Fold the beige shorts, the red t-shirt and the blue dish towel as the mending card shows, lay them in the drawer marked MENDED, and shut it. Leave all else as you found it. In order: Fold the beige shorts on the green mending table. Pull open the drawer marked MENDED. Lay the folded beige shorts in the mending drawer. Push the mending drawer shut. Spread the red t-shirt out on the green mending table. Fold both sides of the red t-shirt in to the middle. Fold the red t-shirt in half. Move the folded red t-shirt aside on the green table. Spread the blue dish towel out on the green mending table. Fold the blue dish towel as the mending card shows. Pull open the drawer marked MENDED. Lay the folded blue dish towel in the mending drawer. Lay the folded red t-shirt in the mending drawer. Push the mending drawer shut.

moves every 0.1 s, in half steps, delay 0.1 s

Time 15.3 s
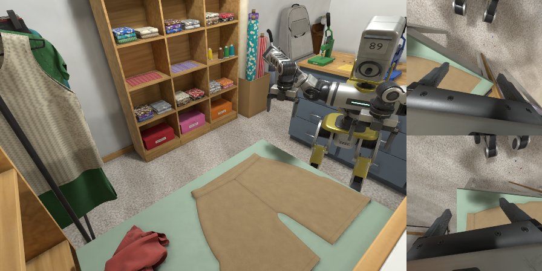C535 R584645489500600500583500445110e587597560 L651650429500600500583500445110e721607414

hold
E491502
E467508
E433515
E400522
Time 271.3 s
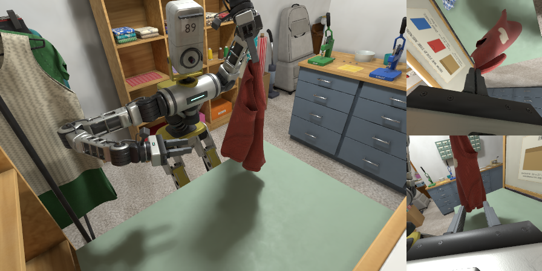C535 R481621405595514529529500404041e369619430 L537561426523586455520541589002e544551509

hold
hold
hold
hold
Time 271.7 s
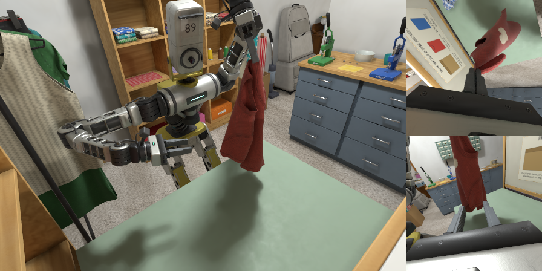C535 R481621405595514529529500404041e369619430 L537561426523586455520541589002e544551509

hold
hold
hold
hold
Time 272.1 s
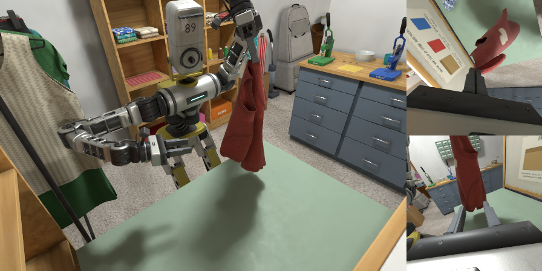C535 R481621405595514529529500404041e369619430 L537561426523586455520541589002e544551509

hold
hold
hold
hold
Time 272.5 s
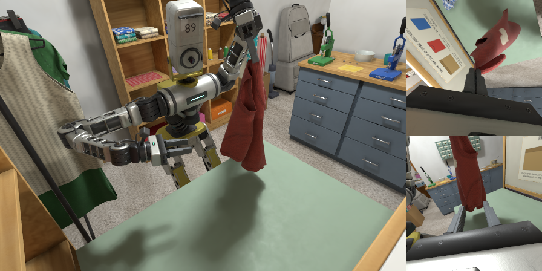C535 R481621405595514529529500404041e369619430 L537561426523586455520541589002e544551509

hold
hold
hold
hold
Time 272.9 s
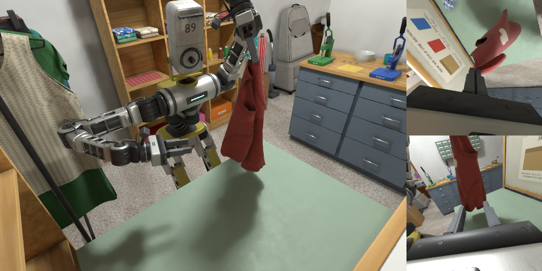C535 R481621405595514529529500404041e369619430 L537561426523586455520541589002e544551509

hold
hold
hold
hold
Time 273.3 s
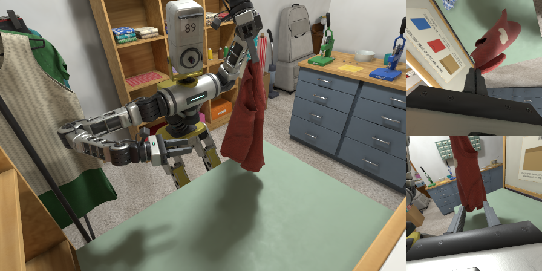C535 R481621405595514529529500404041e369619430 L537561426523586455520541589002e544551509

hold
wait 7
R503500504500498500500 L499500502500502500500
R505498509501496498500 L499500502500504500500
R506498512501494498500 L499498502500508500500e501498507
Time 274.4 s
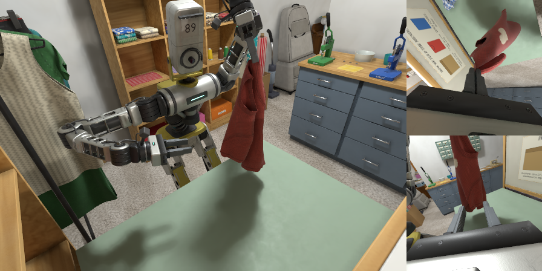C535 R481621405595514530530500405041e369619430 L537561426523586455521541589002e545551509

R506498512501494498500 L497498501500510500500
R506498512501494498500 L497498501500514500500
R507498512501494498500 L496500503500518500500
R508498511501494498500 L498500504500520500500
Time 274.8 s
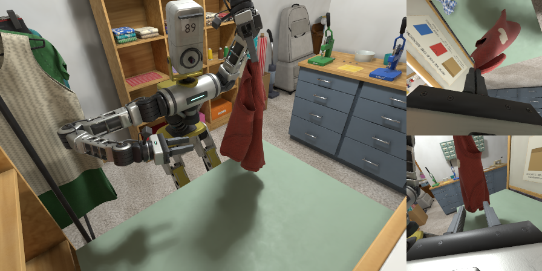C535 R482620408593512534534500406041e370619428 L536561426519586453529541587002e546552510

R506498512 L497500505500524500500
R506498512501496498500 L496500505500528500500
R506496512501494498500 L496500505500530500500
R506498510501494498500 L495500506500532500500
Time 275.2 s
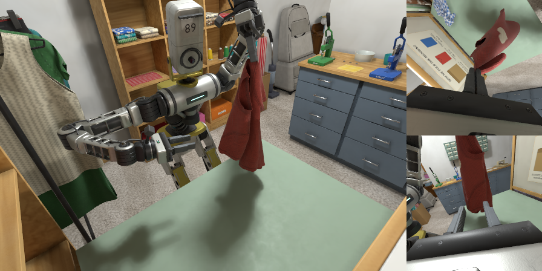C535 R483620410592511537537500407041e371618427 L536561427512586451542541581002e550553511

R506498510501494498500 L493500506500532500500
R507498512500494500500 L495500506500534500500
R506498512500494500500 L493500506500536500500
R506498512501496498500 L495500506500538500500
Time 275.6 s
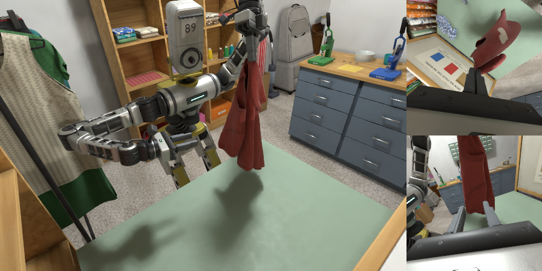C535 R485619413591510541541500409041e372618425 L535561428500586449560541568002e555555512

R506498512501496498500 L495500506500538500500
R506498512501494498500 L492500507502538501500e513510495
R506498510501494498500 L492500507500538500500e510510494
R506498510501496498500 L495500506500538500500e510512489
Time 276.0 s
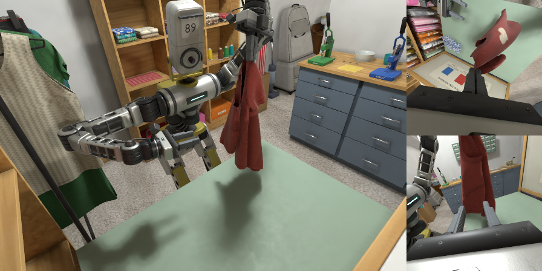C535 R486619415589509545545500411041e373618424 L533561430485586451577541549002e559558511

R506498510501496498500 L495500506500538500500
R506496512501494498500 L493498506500536500500
R506498512501494498500 L493500506500534500500
R506498512501494498500 L493500506500532500500
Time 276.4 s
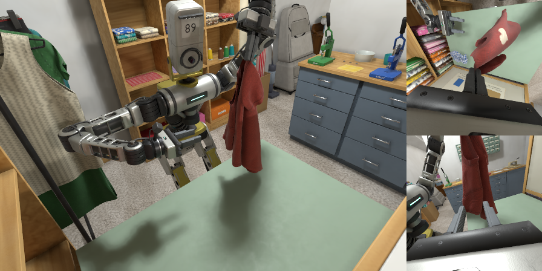C535 R487618417587507548548500412041e374617422 L532561431473586457588541526002e561560508

R506498512501494498500 L496500505500530500500
R506498512501494498500 L496500505500528500500
R508498511501496498500 L496500505500526500500
R507498512501496498500 L496500505500522500500
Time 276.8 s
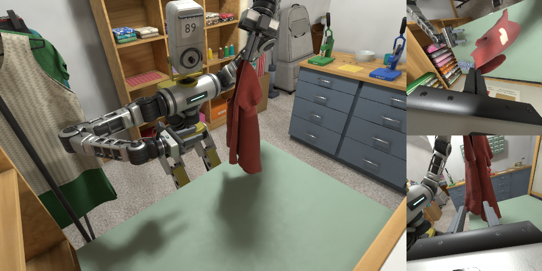C535 R489618420585506552552500414041e376617420 L531561432464586464591541506002e561562504

R506498512501494498500 L496500503500518500500
R506498512501494498500 L496500503500516500500
R506498510501496498500 L499500502500512500500
R506498512501496498500 L499500502500508500500
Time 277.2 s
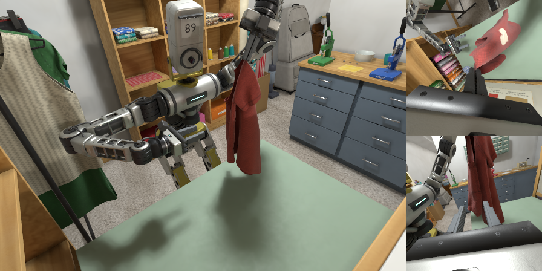C535 R490617422583504555555500416041e377617419 L530561433459586470591541492002e560563501

R506498512500494500500 L499500502500506500500
R504498506500496500500
L500500500
hold
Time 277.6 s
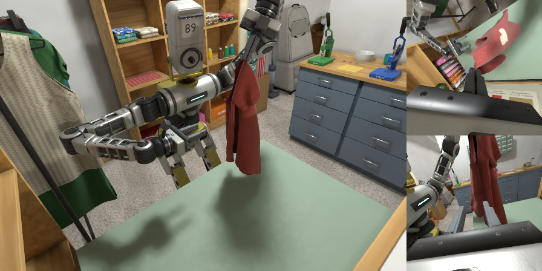C535 R491617424582504558558500418041e379616417 L530561433457586472590541488002e560564501

hold
hold
hold
hold
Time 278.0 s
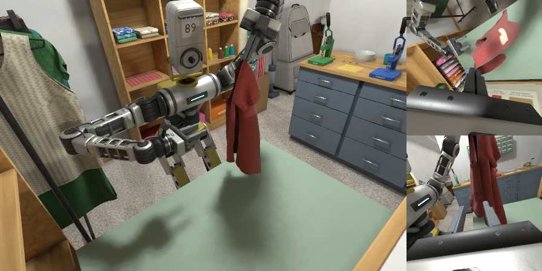C535 R491617424582503558558500418041e379616417 L530561433457586472590541488002e559563500

hold
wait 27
R504500502500498500497
R527496504500492500500
R552494507501486498500
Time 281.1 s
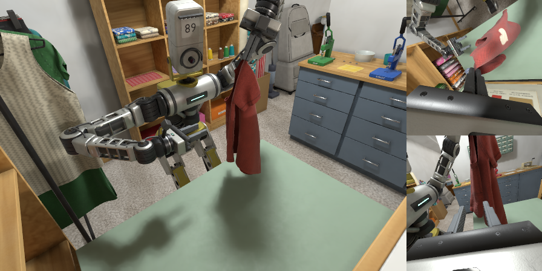C535 R492617424581503559559500419038e379616417 L530561433457586472590541488002e559563501

R561494511501482498500
R558494514501482498497
R550494517503482499500e566486458
R545496521503482499500
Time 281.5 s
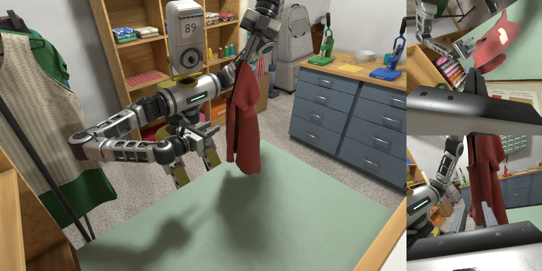C535 R506615427571502570570500429035e396614404 L530561433457586472590541488002e559563501

R540498528
R537500533
R534500536
R532500535500500500497
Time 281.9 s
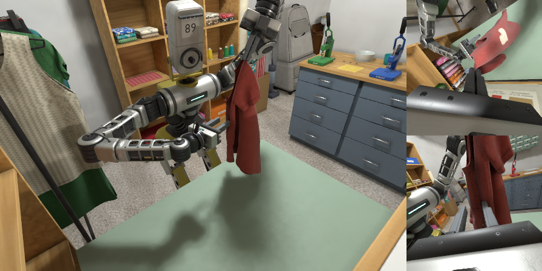C535 R513615433568501573573500432035e403613400 L530561433457586472590541488002e559563501

R526500530
R519500525500500500468
R512500517
R506500510
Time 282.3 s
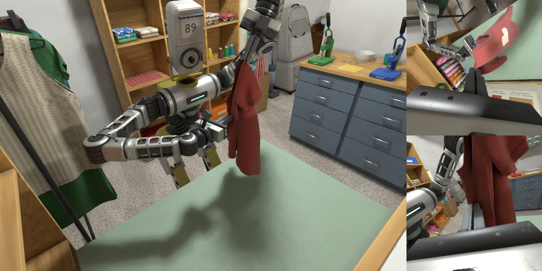C535 R518615439568501574574500432002e408613398 L530561433457586472590541488002e559563501

R503500504
hold
hold
R500500500
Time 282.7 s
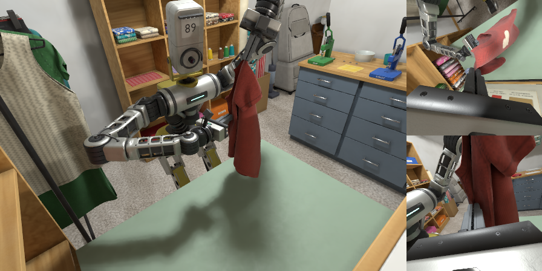C535 R519615440568501573573500432002e409613398 L530561433457586472590541488002e559563500

hold
hold
hold
hold
